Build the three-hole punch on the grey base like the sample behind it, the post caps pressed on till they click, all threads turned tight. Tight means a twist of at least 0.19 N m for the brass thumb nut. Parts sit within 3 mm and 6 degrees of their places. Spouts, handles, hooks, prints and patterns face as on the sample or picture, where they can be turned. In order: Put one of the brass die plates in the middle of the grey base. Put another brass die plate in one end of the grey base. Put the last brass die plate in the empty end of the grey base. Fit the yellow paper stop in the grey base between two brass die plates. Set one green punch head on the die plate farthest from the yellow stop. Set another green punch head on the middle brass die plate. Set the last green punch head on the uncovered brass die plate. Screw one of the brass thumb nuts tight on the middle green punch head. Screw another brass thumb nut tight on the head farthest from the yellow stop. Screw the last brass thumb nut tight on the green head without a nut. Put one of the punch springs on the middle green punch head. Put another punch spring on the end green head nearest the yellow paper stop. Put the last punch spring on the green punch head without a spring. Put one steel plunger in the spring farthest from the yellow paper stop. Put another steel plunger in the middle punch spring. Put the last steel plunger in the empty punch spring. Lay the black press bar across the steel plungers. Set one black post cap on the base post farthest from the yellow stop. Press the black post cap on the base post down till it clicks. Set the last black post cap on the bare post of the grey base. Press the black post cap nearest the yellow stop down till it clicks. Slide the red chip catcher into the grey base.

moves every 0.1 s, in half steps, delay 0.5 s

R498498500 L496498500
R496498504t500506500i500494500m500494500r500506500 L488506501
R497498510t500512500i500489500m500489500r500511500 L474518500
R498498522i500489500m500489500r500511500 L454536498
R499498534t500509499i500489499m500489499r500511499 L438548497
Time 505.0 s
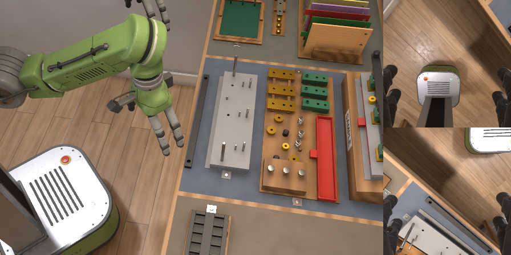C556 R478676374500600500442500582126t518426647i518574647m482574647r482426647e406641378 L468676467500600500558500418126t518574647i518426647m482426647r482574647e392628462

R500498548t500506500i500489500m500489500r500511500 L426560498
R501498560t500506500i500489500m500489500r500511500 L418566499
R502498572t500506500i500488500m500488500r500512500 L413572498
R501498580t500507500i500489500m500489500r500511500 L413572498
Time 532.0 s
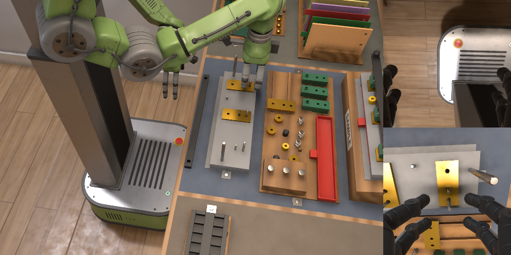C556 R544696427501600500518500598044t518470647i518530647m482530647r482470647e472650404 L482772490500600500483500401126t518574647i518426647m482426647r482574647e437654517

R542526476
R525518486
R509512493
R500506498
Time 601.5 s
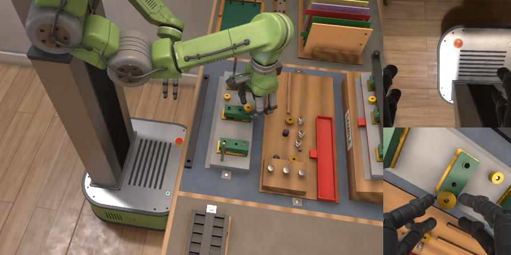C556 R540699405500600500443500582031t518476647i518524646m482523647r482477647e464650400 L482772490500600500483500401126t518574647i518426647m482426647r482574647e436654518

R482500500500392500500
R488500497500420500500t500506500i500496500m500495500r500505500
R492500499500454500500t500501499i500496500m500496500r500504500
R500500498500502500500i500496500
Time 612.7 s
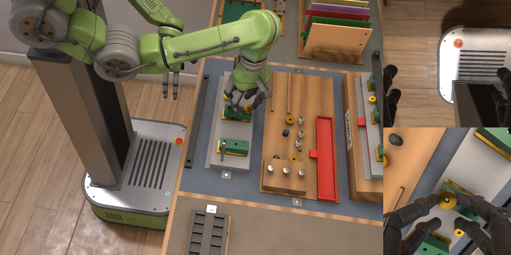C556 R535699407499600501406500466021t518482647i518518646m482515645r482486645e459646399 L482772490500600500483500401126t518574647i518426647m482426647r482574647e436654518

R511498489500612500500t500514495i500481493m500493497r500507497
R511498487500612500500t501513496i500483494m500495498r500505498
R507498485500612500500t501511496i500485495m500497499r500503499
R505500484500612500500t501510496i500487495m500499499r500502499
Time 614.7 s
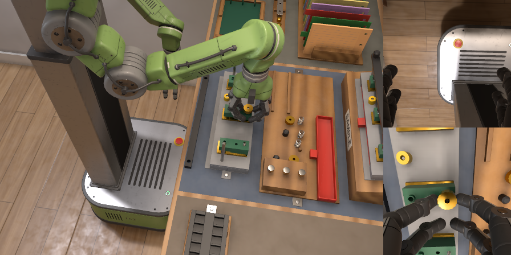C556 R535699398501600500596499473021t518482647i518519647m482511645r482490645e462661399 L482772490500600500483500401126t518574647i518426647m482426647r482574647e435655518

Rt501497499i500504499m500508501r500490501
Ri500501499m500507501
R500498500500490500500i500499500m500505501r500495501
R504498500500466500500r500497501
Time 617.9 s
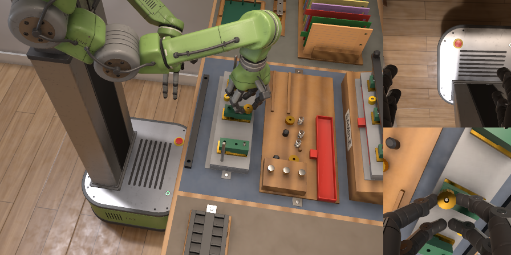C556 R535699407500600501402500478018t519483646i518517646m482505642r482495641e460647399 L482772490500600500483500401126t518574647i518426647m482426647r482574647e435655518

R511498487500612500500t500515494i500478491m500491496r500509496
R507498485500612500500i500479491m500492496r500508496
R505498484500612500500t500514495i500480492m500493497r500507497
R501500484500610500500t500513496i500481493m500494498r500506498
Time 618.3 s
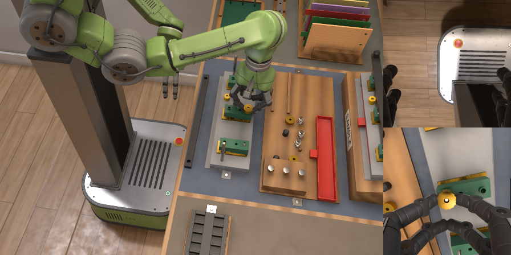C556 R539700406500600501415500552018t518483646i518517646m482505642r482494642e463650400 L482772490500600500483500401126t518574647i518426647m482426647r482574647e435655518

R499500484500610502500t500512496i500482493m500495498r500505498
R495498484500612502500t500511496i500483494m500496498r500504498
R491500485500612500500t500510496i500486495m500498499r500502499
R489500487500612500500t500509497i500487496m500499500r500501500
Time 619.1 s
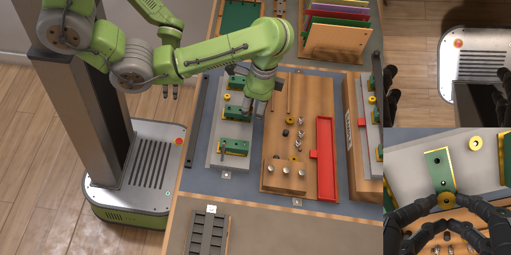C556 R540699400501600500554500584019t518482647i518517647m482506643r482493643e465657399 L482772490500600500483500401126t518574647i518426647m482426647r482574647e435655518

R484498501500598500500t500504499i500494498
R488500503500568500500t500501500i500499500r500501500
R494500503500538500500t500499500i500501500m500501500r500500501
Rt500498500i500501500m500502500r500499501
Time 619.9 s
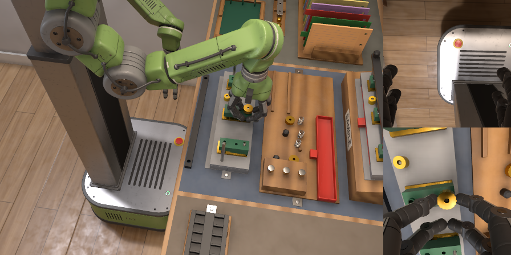C556 R535699398501600499595499468022t518481647i518519647m482508643r482492644e462661399 L482772490500600500483500401126t518574647i518426647m482426647r482574647e435655518

Ri500502500m500510503r500489502
Rm500507502
R500500498500486500500r500496501
R506500497500458500500
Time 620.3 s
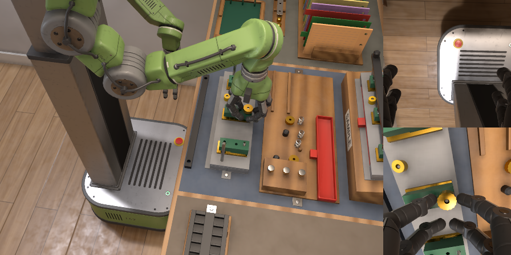C556 R535699399500600499594499467027t518478647i518521647m482512644r482488644e462661399 L482772490500600500483500401126t518574647i518426647m482426647r482574647e435655518

R510500499500426500500
R514500501500400500500m500501500r500499500
R516498503500384500500
R517498507500378500500
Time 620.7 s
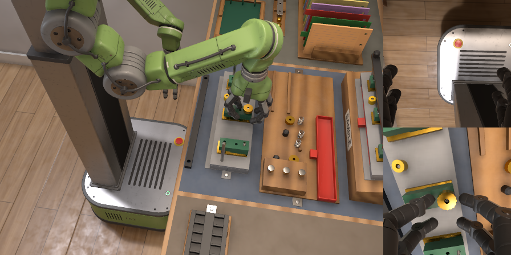C556 R535699398500600499595499470031t518476647i518524647m482522647r482478646e462661399 L482772490500600500483500401126t518574647i518426647m482426647r482574647e435655518

R515498511500380500500
R511500513500380500500
R507500515500380500500
R506500518500378500500
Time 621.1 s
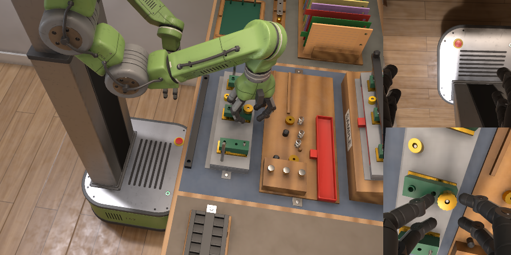C556 R538699398500600500594500535031t518476647i518523647m482523647r482477647e464659399 L482772490500600500483500401126t518574647i518426647m482426647r482574647e435655518

R502500518500378500500
R495500516500380500500
R491498517500380500500t500506500i500494500m500495500r500505500
R489498515500380500500e486478501 Le500502500
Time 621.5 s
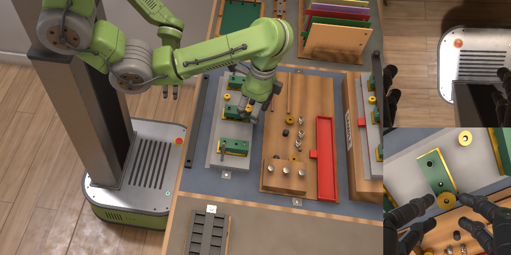C556 R540699401500600500535500594031t518476647i518523647m482523647r482477646e466656399 L482772490500600500483500401126t518574647i518426647m482426647r482574647e435655518

R491500511502398500500t500506500i500494500m500495500
R493500507502434500500t500501500i500496500m500495500r500505500
R496500502500482500500t500506498i500492497m500493498r500506498
R502500498500530500500t500514494i500480491m500483493r500517493
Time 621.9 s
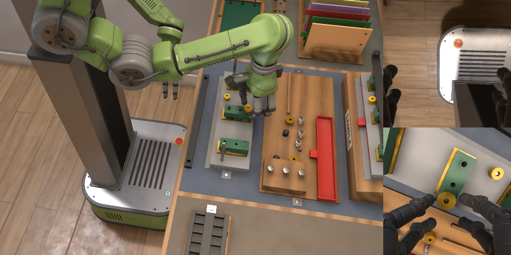C556 R540699405500600500451500587029t518477647i518523647m482523647r482477646e465652400 L482772490500600500483500401126t518574647i518426647m482426647r482574647e435655518

R507500491500572500500t500521491i500473487m500476488r500523489
R509498487500600500500t500518492i500477490m500484492r500516492
R509498483500616500500t500517493i500478491m500491496r500509496
R504498482500622500500t500515494i500480492m500494498r500506498
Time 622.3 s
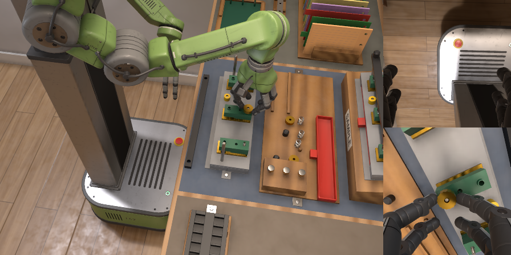C556 R539699406500600500416499554022t518481647i518518647m482516646r482483646e463650400 L482772490500600500483500401126t518574647i518426647m482426647r482574647e435655518

R500498482500622500500i500481493m500495499r500505499
R496498482500620500500t500513495i500482493m500496499r500504499
R492498483500620500500i500483494m500497499r500503499
R489498485498622500500t500511496i500485494m500498499r500502499
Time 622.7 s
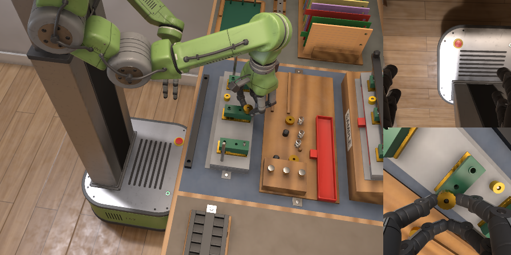C556 R541700404500600501464499593018t518482647i518517646m482505642r482494642e465653400 L482772490500600500483500401126t518574647i518426647m482426647r482574647e435655518

R487498487498620500500t501510497i500486495m500499500r500501500
R483500491500622500500t501509497i500487495m500501500r500499500
R481500494500622500500i500488496
R480500498500620500500t500508497i500489496m500502500r500498500
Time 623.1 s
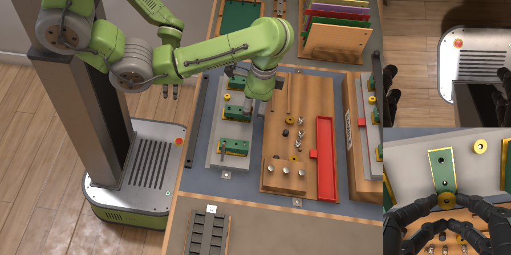C556 R540700400501600501548499588019t518483647i518517647m482506643r482493643e465656399 L482772490500600500483500401126t518574647i518426647m482426647r482574647e435655518

R484500501500600500500t500504498i500494498m500501500r500499500
R490498503500566500500t500499500i500499500m500499500r500501500
R494498501500534502500i500501500m500500501r500501500
R496500500502514502500t500499500i500502500m500501500r500499500
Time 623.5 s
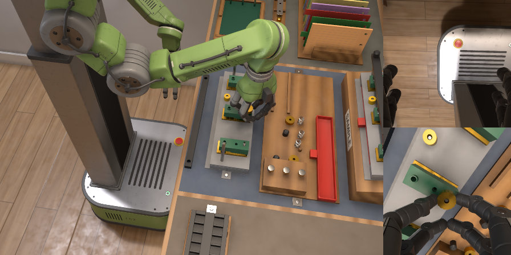C556 R537700398501600499598499519019t518482647i518518647m482507643r482492643e463660399 L482772490500600500483500401126t518574647i518426647m482426647r482574647e435655518

Rt500498500i500502500m500502500r500497500
Rt500497500i500502500m500503500
Rt500495500i500505500m500511502r500490502
Rt500497500i500504500m500512503r500489503
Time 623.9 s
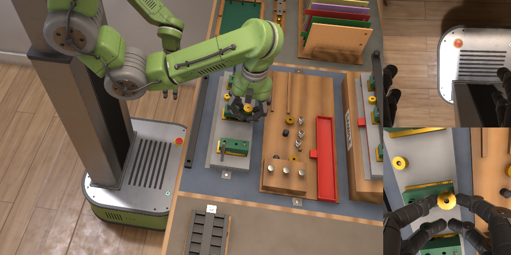C556 R535699399500600499595500468022t518481647i518519647m482508643r482492643e462662399 L482772490500600500483500401126t518574647i518426647m482426647r482574647e435655518

Ri500502500m500511503r500489503
hold
R502500498500484500500m500504501r500496501e498492500 Le500502500
R506500497500460498500
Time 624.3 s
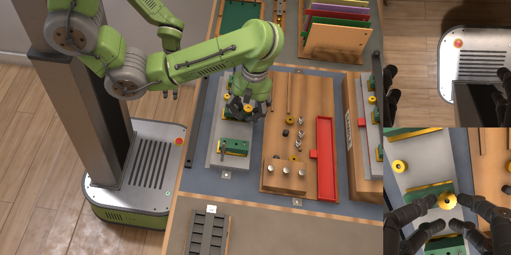C556 R535699398500600500594500466028t518478647i518522647m482511644r482488643e462662399 L482772490500600500483500401126t518574647i518426647m482426647r482574647e435655518

R510500499500432498500
R512500501500412500500
R514498503500400500500
R514498505500396500500
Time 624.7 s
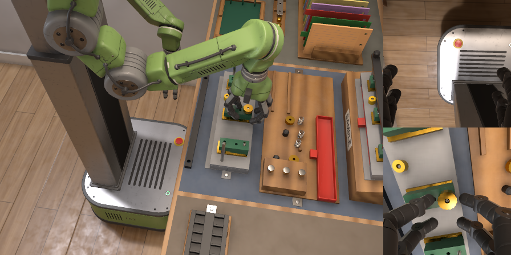C556 R535700398500600500595500470032t518476647i518524647m482522647r482478646e462661399 L482772490500600500483500401126t518574647i518426647m482426647r482574647e435656518

R515500507500394500500
R513500509500396500500
R509500511500396500500
R505498514500396498500
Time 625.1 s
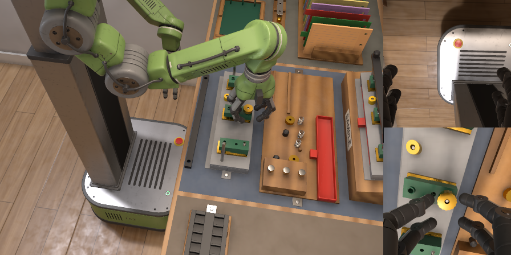C556 R537700399500600500596500527032t518476647i518524647m482523647r482477646e464659399 L482772490500600500483500401126t518574647i518426647m482426647r482574647e435656518

R503498516500396498500
R501498516500396500500t500502499i500498499m500499499
R499500512500414500500t500506499i500494499m500494499r500505500
R499500508500444500500t500506500m500495500
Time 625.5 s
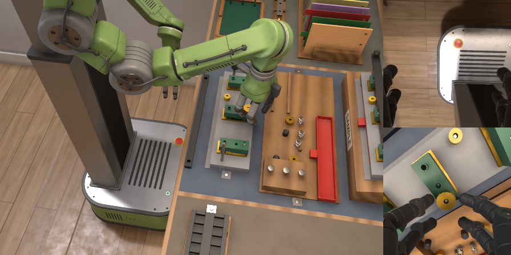C556 R540700400500600500552500586032t518476647i518524647m482523647r482477646e466656399 L482772490500600500483500401126t518574647i518426647m482426647r482574647e435656518

R498500502500474500500i500495500
R500500500500490500500t500499500i500496500m500496500r500505500
R500500500i500501500m500495500r500505500
Rm500495500
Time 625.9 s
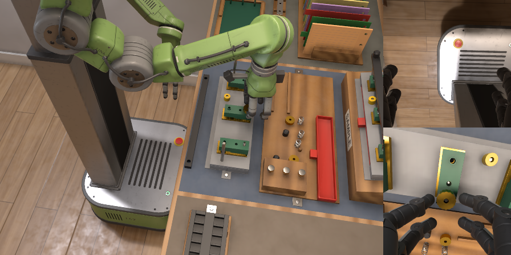C556 R541699404500600500484500599028t518478646i518522647m482522646r482478646e466654400 L482772490500600500483500401126t518574647i518426647m482426647r482574647e435656518

Rm500495500r500505500
Rm500495500r500505500
Rt500508498i500489497m500490496r500510496
Rt500519492i500473488m500476487r500524487
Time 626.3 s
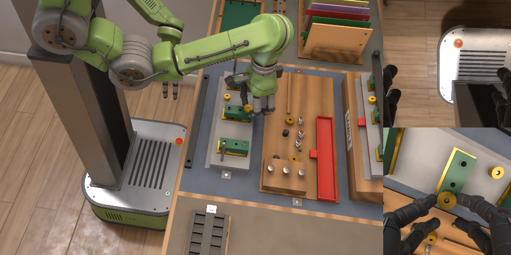C556 R541700404500600500471500596023t518480647i518519647m482516646r482484647e466653400 L482772490500600500483500401126t518574647i518426647m482426647r482574647e435656518

Rt500501500i500501500m500500501r500500501
Rt500509497i500485495m500489496r500511496
Rt500520491i500471485m500476486r500525486
Rt500528485i500460475m500465474r500535474
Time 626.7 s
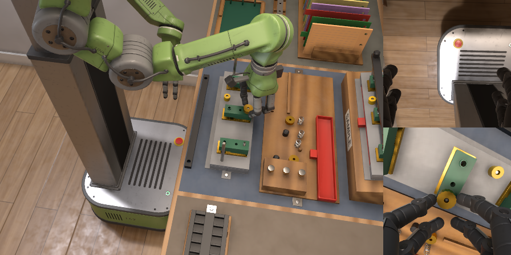C556 R541700404500600500472500596023t518480646i518519646m482510646r482490646e466653400 L482772490500600500483500401126t518574647i518426647m482426647r482574647e435656518

Ri500461476m500466475r500534475
Rt500528485i500461476m500466475
Rm500466476
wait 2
R500498498500516500500
R499498494500538500500e500498500
R499498492500556500500
R499498490500566500500
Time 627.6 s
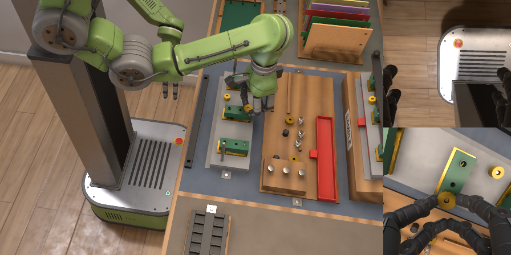C556 R541700404500600500472500596017t518483645i518517645m482505644r482495644e466654400 L482772490500600500483500401126t518574647i518426647m482426647r482574647e435656518

R497498490500570500500
R497498488500570500500
R495498490500572500500
R493498491500572500500
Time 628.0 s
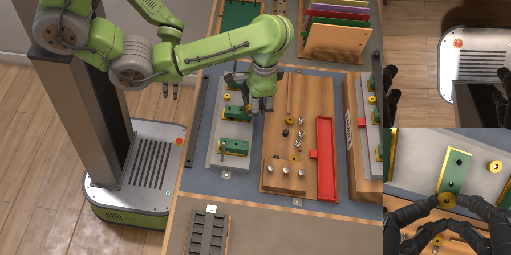C556 R541700403500600500494500600018t517483645i518517645m482505644r482495644e466654399 L482772490500600500483500401126t518574647i518426647m482426647r482574647e435655518

R493498491500572500500
R491498493500572500500
R486498495500574500500
R484498497500574500500t503528486i499461477r500534476
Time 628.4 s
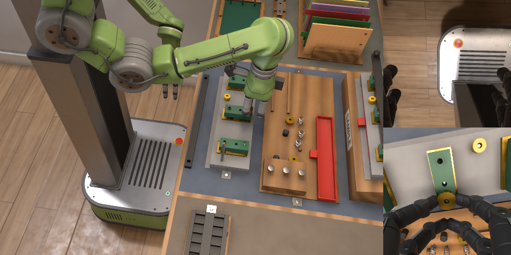C556 R540700401500600500542500591018t517483645i518517645m482505644r482495644e466656399 L482772490500600500483500401126t518574647i518426647m482426647r482574647e435655518

R486500499500572500500i499461476
R484500503502572502500i498461477
R500498504500486500500i498462477
hold
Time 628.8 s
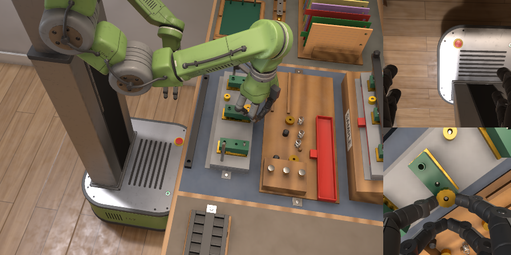C556 R539700399501600500581500558017t516483645i518517645m482505644r482495644e465658399 L482772490500600500483500401126t518574647i518426647m482426647r482574647e435655518

hold
hold
hold
hold
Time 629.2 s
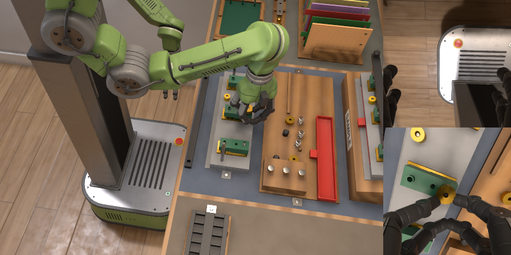C556 R539700396501600499595499530011t518486645i518514645m482505644r482495644e464659399 L482772489500600500483500401126t518574647i518426647m482426647r482574647e435655518

R496498504500500500500
hold
hold
Rt500518490i500473483
hold
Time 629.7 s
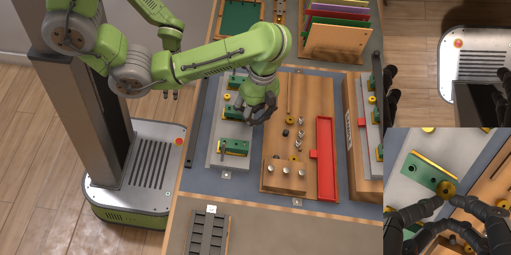C556 R540700396502600498591499540005t518489644i518510644m482505644r482495644e465659399 L482772489500600500483500401126t518574647i518426647m482426647r482574647e435655518

Rt500512494i500482489m500475484r500525484
Rt500496501i500501500m500498497r500502497
Rt501482504i500519505m500517502r500483502
Rt501480504i500524506m500520503r500480503
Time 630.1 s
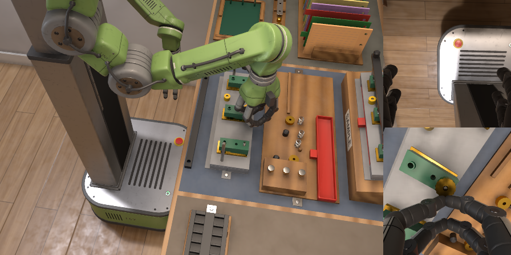C556 R540699395502600497592499540000t518494642i518504641m482505644r482495644e465659399 L482772490500600500483500401126t518574647i518426647m482426647r482574647e435655518

Rt501481504i500526506m500518503r500482503
Rt500492502
Rt500499500i500504500m500503500r500497500
Rt500502500i500497499
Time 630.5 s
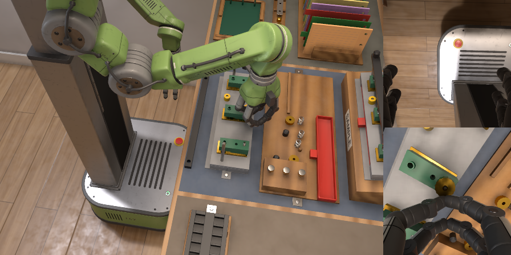C556 R540699395502600497592499540000t518491643i518505642m482507644r482493644e465659399 L482772490500600500483500401126t518574647i518426647m482426647r482574647e435655518

Ri500495499
hold
Rt500501500i500498500m500499500r500501500
Rt500501500
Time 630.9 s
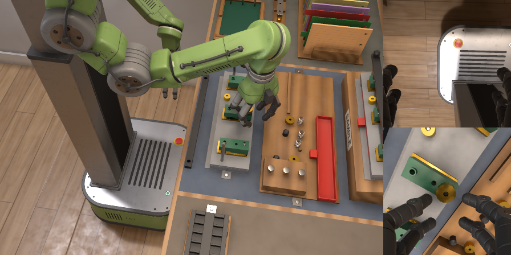C556 R539699396502600498591499540040t519473647i518529648m482525647r482475647e465659399 L482772490500600500483500401126t518574647i518426647m482426647r482574647e435655518

R500498502500496500500i500499500
R501500506502474500500
R501500514502448502500
R503500516500422502500
R507500515500402500500
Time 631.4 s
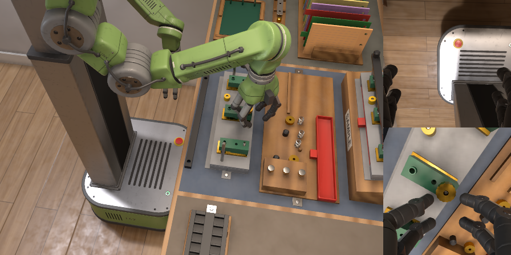C556 R539699396502600498591499540033t519476647i518524647m482524646r482476646e465659399 L482772490500600500483500401126t518574647i518426647m482426647r482574647e435655518

R507500513500392500500
R505498514500394500500
R503498512500420500500
R501500506502452500500
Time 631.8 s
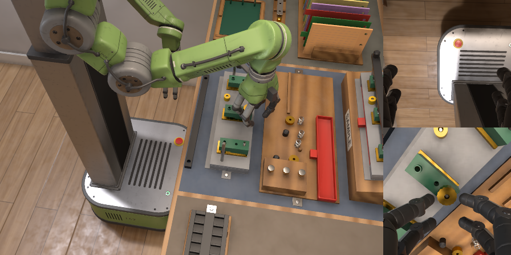C556 R540699399501600499573500568032t519476647i518524647m482524646r482477646e465658399 L482772490500600500483500401126t518574647i518426647m482426647r482574647e435655518

R500500502502478500500
hold
hold
R498498502498502500500
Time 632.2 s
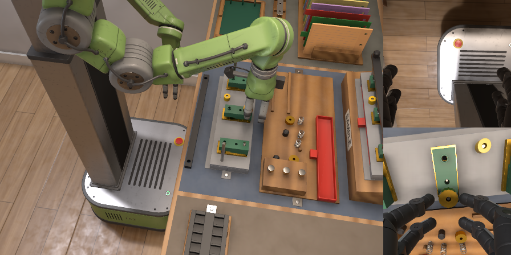C556 R541699401501600500512500599032t519476647i518524647m482523646r482477646e466655399 L482772490500600500483500401126t518574647i518426647m482426647r482574647e435655518

R497498506496502502500t500503500i500497500m500498500r500502500
R498500504498502502500t500505500i500495500m500495500r500504500
R500500502t500505500i500495500r500504500
Rt500505500i500495500m500495500r500504500
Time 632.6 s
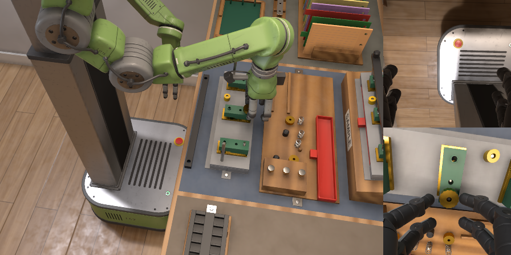C556 R541699402501600501502499600032t519476647i518524647m482523646r482477646e466655399 L482772490500600500483500401126t518574647i518426647m482426647r482574647e435655518

Rt500501500i500495500m500495500r500504500
Rt500505498i500493498m500494498r500506498
Rt500516493i500478490m500480491r500520491
Rt500525488i500466482m500470483r500531484
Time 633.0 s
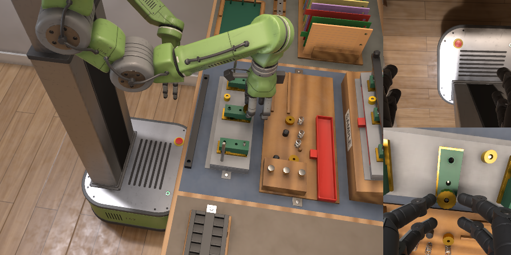C556 R541699402500600500503500600024t519480647i518520647m482520646r482479646e466655399 L482772490500600500483500401126t518574647i518426647m482426647r482574647e435655518

Rt500527487i500464479m500471483r500529483
Rt500529485i500462477m500476485r500524485
Rt500530484i500460475m500474484r500525484
hold
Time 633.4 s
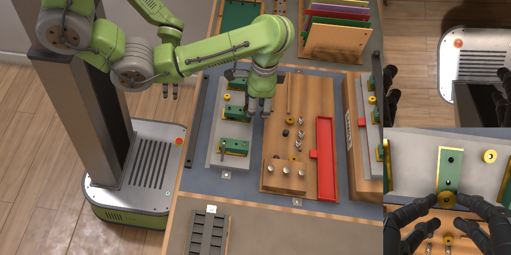C556 R541699403500600500503500600020t519481646i518518647m482512644r482487644e466655399 L482772490500600500483500401126t518574647i518426647m482426647r482574647e435655518

hold
R496498498500512500500i500459475r500526484
R496498496500534500500
R495498492500552500500
R495498490500564500500
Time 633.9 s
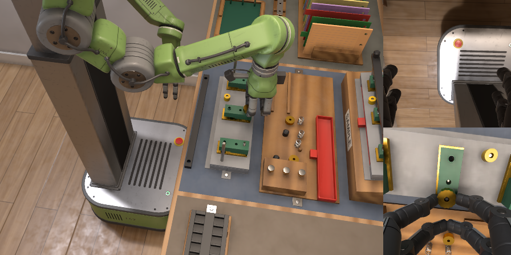C556 R541700402500600500503500600018t518483646i518517646m482504641r482495641e466655399 L482772490500600500483500401126t518574647i518426647m482426647r482574647e435655518

R495498490500568500500
R495498490500570500500
R493498491500572500500
R491498493500572500500
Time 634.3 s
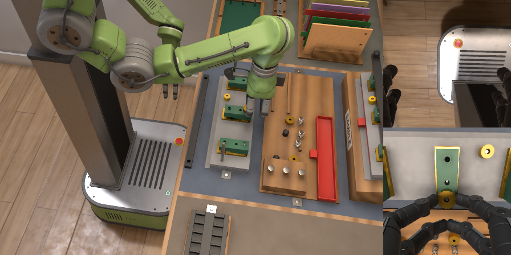C556 R541700401501600499523500597017t518483646i518517646m482504641r482495641e466656399 L482772490500600500483500401126t518574647i518426647m482426647r482574647e435655518

R492498495500570500500
R490498495500570500500
R490498497500570500500
R490498497500570500500
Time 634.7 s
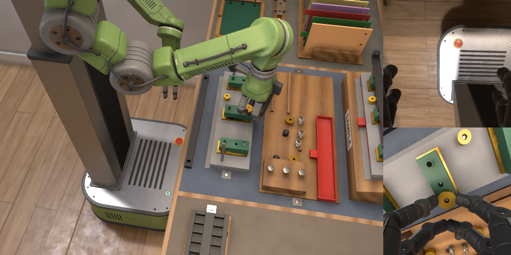C556 R540700400500600499566500575017t517483646i518517646m482504641r482495641e466658399 L482772490500600500483500401126t518574647i518426647m482426647r482574647e435655518

R488498499502570500500
R488498501502570500500
R490498501500566500500
R490498503500560502500e494496501
